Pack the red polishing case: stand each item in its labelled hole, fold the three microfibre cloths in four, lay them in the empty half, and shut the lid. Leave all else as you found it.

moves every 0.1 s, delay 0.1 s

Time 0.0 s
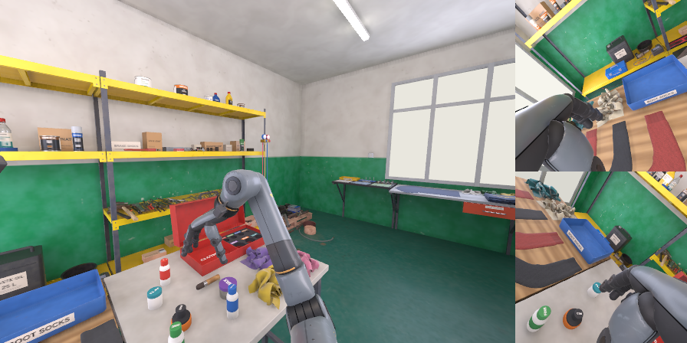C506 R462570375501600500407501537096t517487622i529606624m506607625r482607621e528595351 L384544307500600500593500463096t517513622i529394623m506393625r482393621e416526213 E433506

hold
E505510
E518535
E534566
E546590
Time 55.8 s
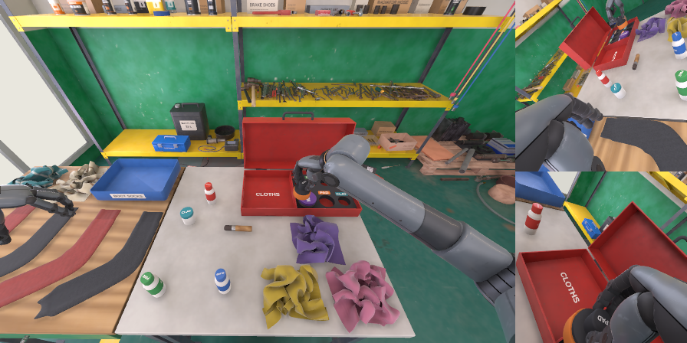C542 R544621370500600500450499587022t517527623i525567624m506565624r486543556e609589278 L366605314500600500431500428096t517513622i529394623m506393625r482393621e379586223 E500542

R549502514500504500500
R547504514500504500500
R542513513500504500500
R534524511500503500500
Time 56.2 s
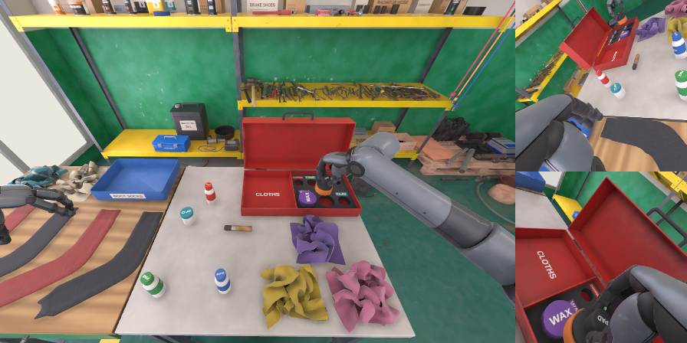C542 R562625376499600500455500589022t517527623i525567624m506565624r486543556e613586274 L366604314500600500431500428096t517513622i529394623m506393625r482393621e379586223 E500542

R520532506
R507535502e497508497
R501527500
R500516500
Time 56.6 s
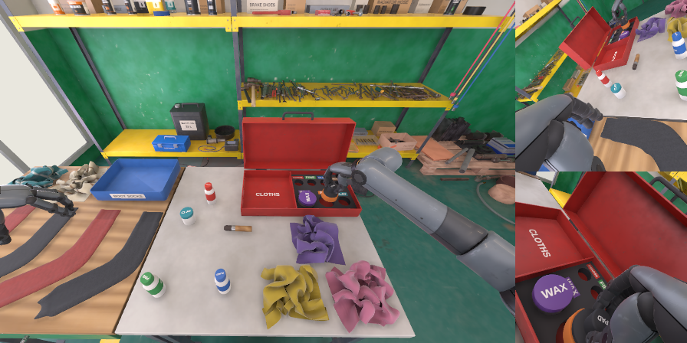C542 R567638378499600500456500590022t517527623i525567624m506565624r486543556e612589273 L366605314500600500431500428096t517513622i529394623m506393625r482393621e379586222 E500542

R499507499
R500502499
hold
R500500500
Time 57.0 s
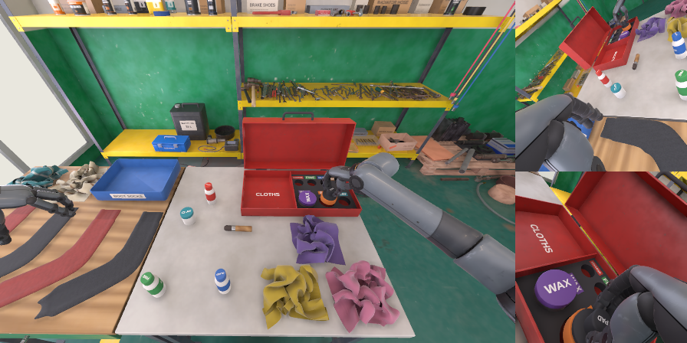C542 R567640378499600500456499590022t517527623i525567624m506565624r486543556e612590273 L366605314500600500431500428096t517513622i529394623m506393625r482393621e379586223 E500542

hold
R499501500
R499502500
R499504500500500499500
R499506500
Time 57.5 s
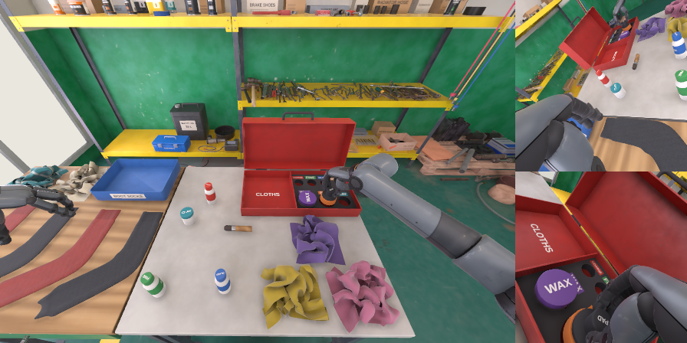C542 R567641378500600500456500590022t517527623i525567624m506565624r486543556e612591273 L366605314500600500431500428096t517513622i529394623m506393625r482393621e379586223 E500542

R499506500
R500506500
R500505500
R500503500
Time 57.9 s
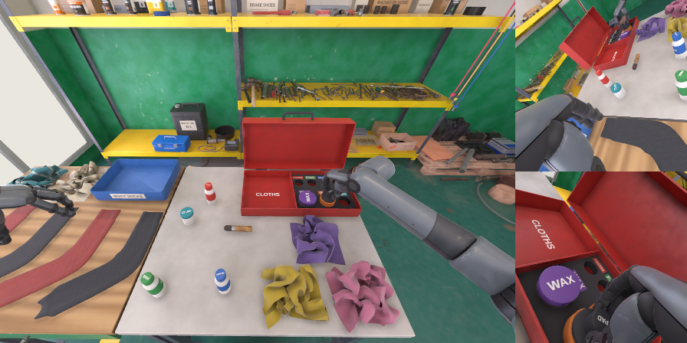C542 R566644378500600500456500590022t517527623i525567624m506565624r486543556e611592273 L366605314500600500431500428096t517513622i529394623m506393625r482393621e379586223 E500542

R500501499499500500500
hold
R500500500
hold
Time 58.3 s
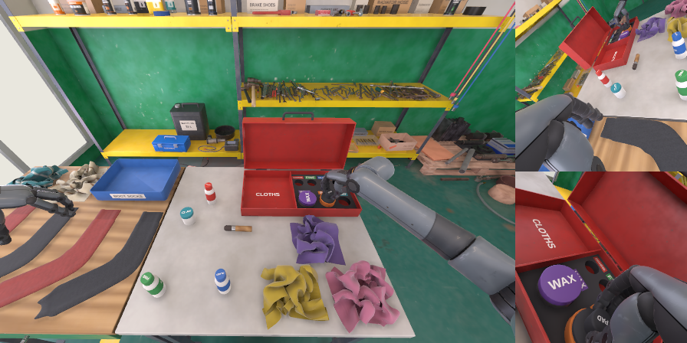C542 R566644378500600500456500590022t517527623i525567624m506565624r486543556e611592273 L366605314500600500431500428096t517513622i529394623m506393625r482393621e379586223 E500542

hold
R500501500
R500502500
R500505499
R500507499
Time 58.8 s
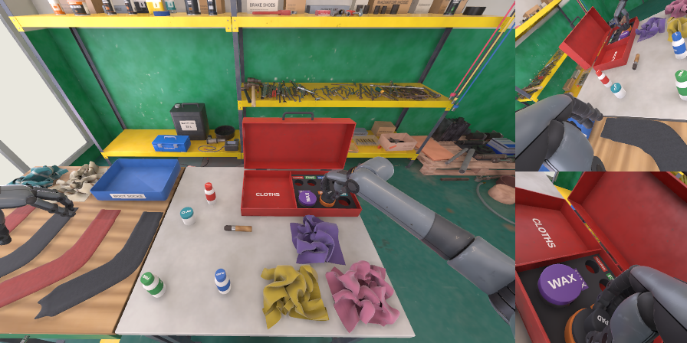C542 R566645378500600500456500590022t517527623i525567624m506565624r486543556e610592273 L366605314500600500431500428096t517513622i529394623m506393625r482393621e379586223 E500542

R500508500
R500507500
R500505499
R501503500
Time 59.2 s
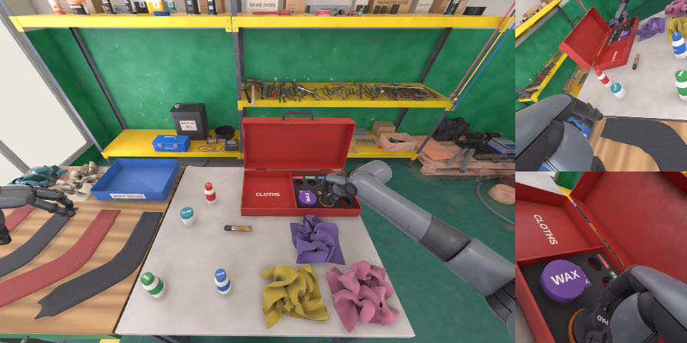C542 R566648378500600499455501590022t517527623i525567624m506565624r486543556e610593273 L366605314500600500431500428096t517513622i529394623m506393625r482393621e379586223 E500542

hold
hold
Rt501512497i499493498m500495498
R500501499t500504499i500497499m500498499
Rt500499500i500501500m500501500
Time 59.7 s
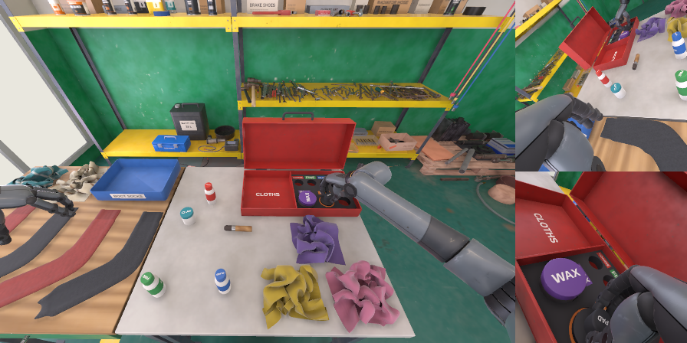C542 R567649378500600500456500590023t517527623i525567624m506565624r486543556e610593273 L366605314500600500431500428096t517513622i529394623m506393625r482393621e379586223 E500542

Rt500499500i500501500m500501500
Rt500498500i500502500m500502500
Rt500498500i500502500m500502500
R500500500t500494500i501505500m500506500r500499502
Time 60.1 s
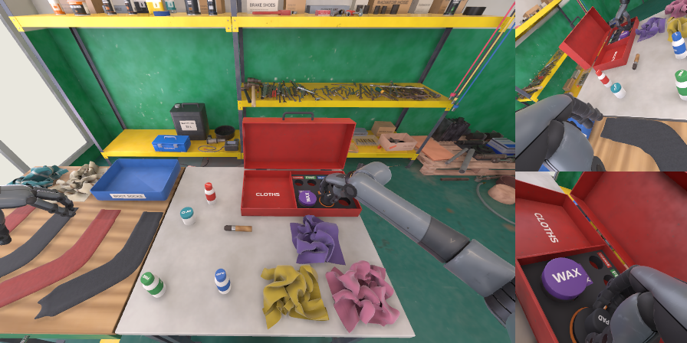C542 R567649377500600499456501590029t516524623i526570624m506569624r486543556e610593273 L366605314500600500431500428096t517513622i529394623m506393625r482393621e379586223 E500542

Ri501506500m500508500r500499505
Ri500504500m500506500r500499505
Rt500498500r500499505
Rr500499505
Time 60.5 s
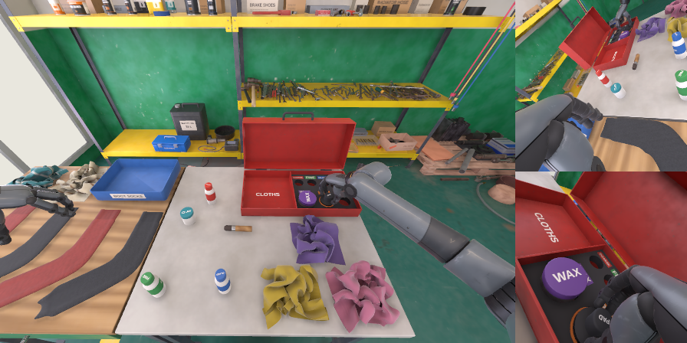C542 R567649378500600499456501590039t516519623i526575624m506575624r487541562e610593273 L366605314500600500431500428096t517513622i529394623m506393625r482393621e379586223 E500542

Rr500499504
Rr500499503
hold
hold
R500494500t501493500i501506500m500506500
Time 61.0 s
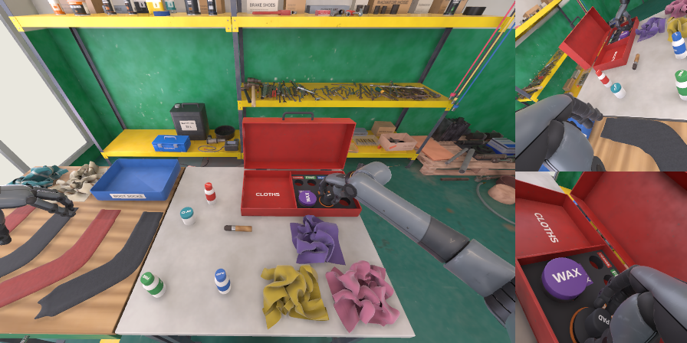C542 R567649378500600500456501590039t516519623i526575624m506575624r487540566e610593273 L366605314500600500431500428096t517513622i529394623m506393625r482393621e379586223 E500542

R500488500t501488500i501512500m500511500
R500477500t500488500i501512500m500511500
R500467500
R499458500
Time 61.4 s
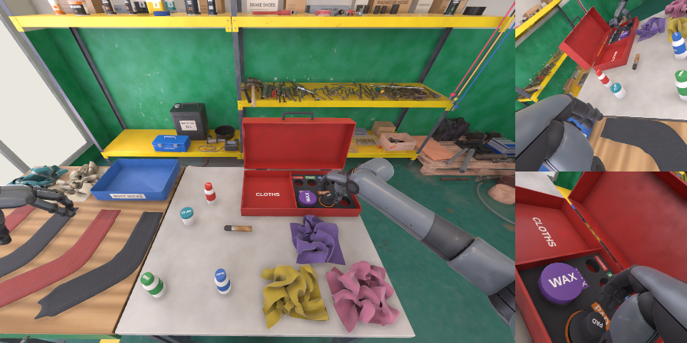C542 R566641378500600500456500590062t517508623i527586624m506586624r487540566e612590273 L366605314500600500431500428096t517513622i529394623m506393625r482393621e379586223 E500542

R496455499
R483462496501499501500
R469473493500498500500
R460485492500497500500
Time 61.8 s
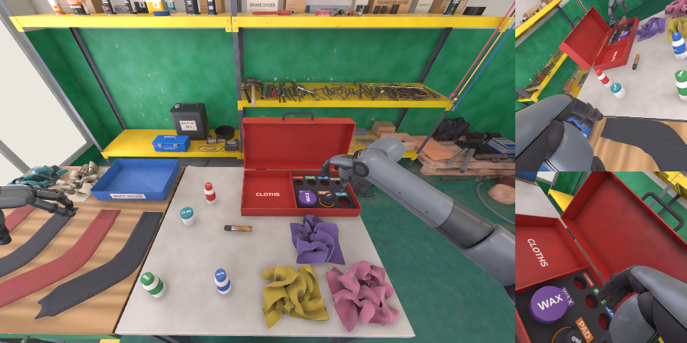C542 R561624376500600501455499589065t516506623i527588624m506588624r487540566e613586276 L366605314500600500431500428096t517513622i529394623m506393625r482393621e379586223 E500542

R454494491500496500500
R452498490500496500500
R453498490500496500500
R453498491500496500500
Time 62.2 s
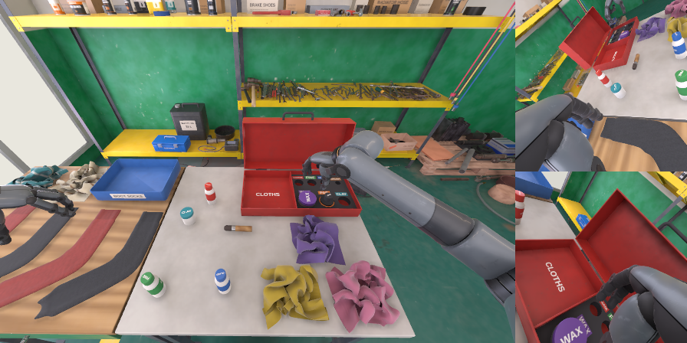C542 R542621372500600501450500587065t516506623i527588624m506588624r487540566e607589281 L366605314500600500431500428096t517513622i529394623m506393625r482393621e379586223 E500542

R453498491500497500500
R452498490500497501500
R452499490500496501500
R453498490500496500500e479503518
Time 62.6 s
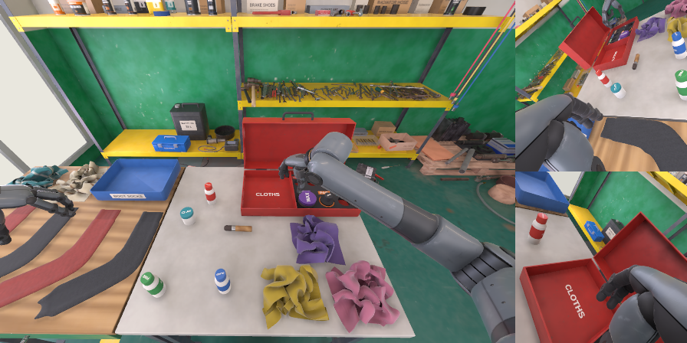C542 R521620367500600500445499584065t516506623i527588624m506588624r487540566e598593288 L366605314500600500431500428096t517513622i529394623m506393625r482393621e379586223 E500542

R453498490500496500500
R453498490500496500500
R453498490500496500500 L500500500
R453498490500496500500
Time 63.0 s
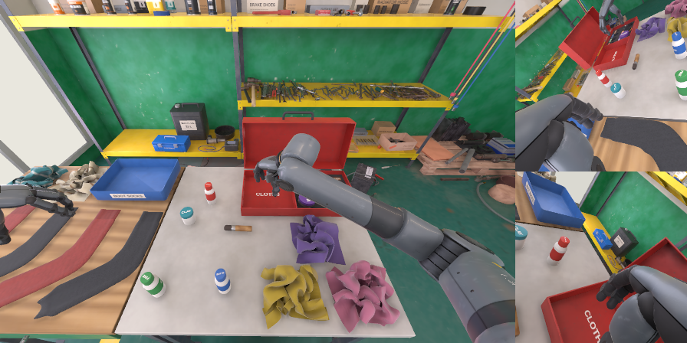C542 R500619362500600500440500580065t516506623i527588624m506588624r487540566e587593295 L366604314500600500431500428096t517513622i529394623m506393625r482393621e379586223 E500542

R453498490500497500500
R453497490500497501500
R453498490500496501500
R453498490500496500500
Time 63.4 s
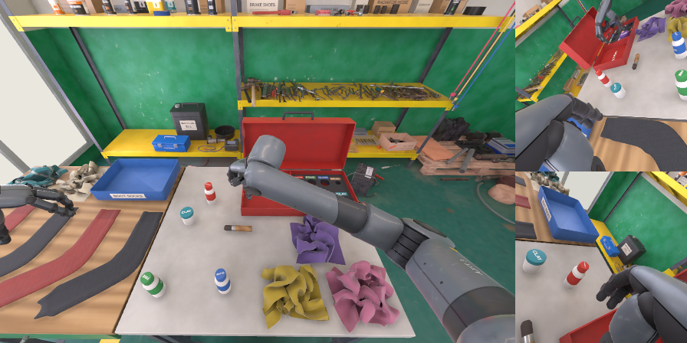C542 R476618356500600500436500576065t516506623i527588624m506588624r487540566e572594301 L366605314500600500431500428096t517513622i529394623m506393625r482393621e379586223 E500542

R453498490500497500500
R453500492500497501500
R452502495500497501500
R453506501e461490506
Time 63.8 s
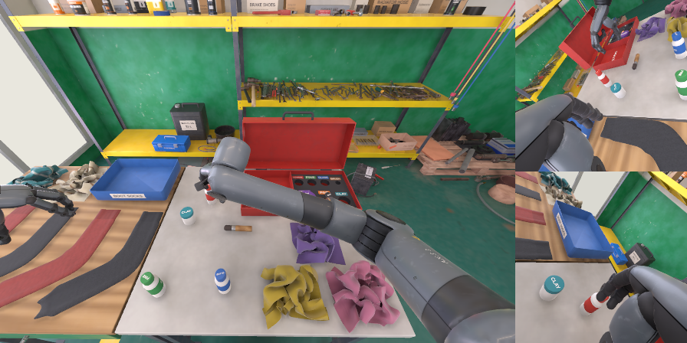C542 R458618353500600500432500574065t516506623i527588624m506588624r487540566e555591305 L366605314500600500431500428096t517513622i529394623m506393625r482393621e379586223 E500542

R455511506e460489503
R456516509
R460520509
R473526506e473496495
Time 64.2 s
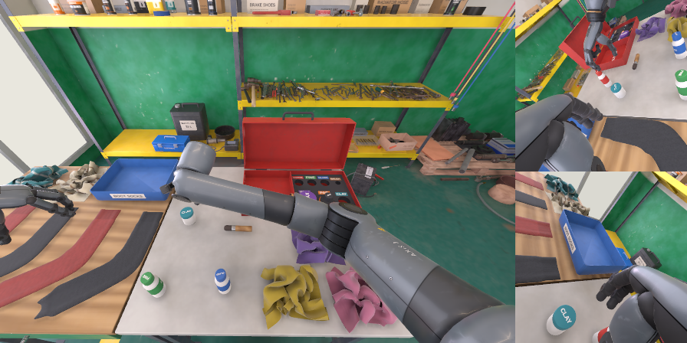C542 R438624354501600499432501573065t516506623i527588624m506588624r487540566e536587304 L366605314500600500431500428096t517513622i529394623m506393625r482393621e379586223 E500542

R486529504e488496498
R496524503501500501500e497497501
R500516502e501498501
R501508501
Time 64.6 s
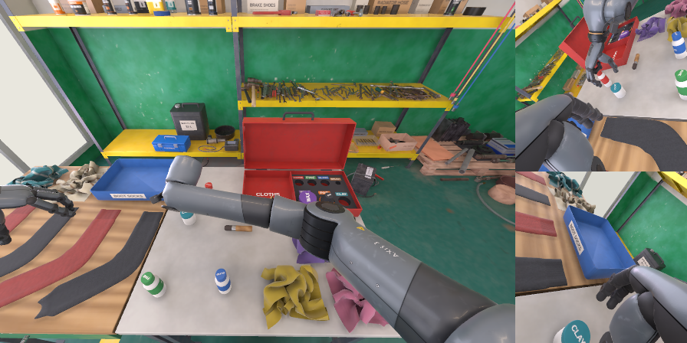C542 R431635356500600500432500573065t516506623i527588624m506588624r487540566e532585304 L366605314500600500431500428096t517513622i529394623m506393625r482393621e379586223 E500542

R501502500
hold
hold
hold
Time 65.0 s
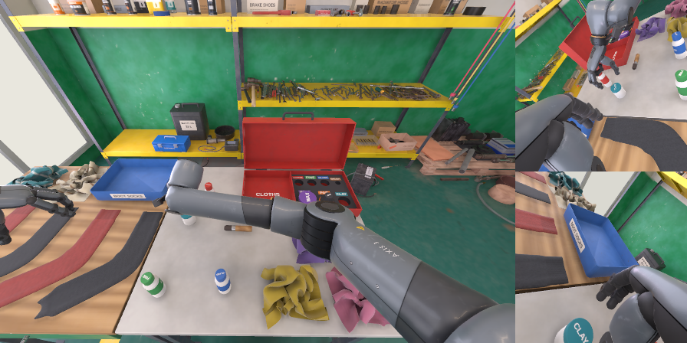C542 R432636356500600500432500573065t516506623i527588624m506588624r487540566e533586304 L366605314500600500431500428096t517513622i529394623m506393625r482393621e379586223 E500542

hold
hold
hold
R501500500
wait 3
R500502500
R500505500
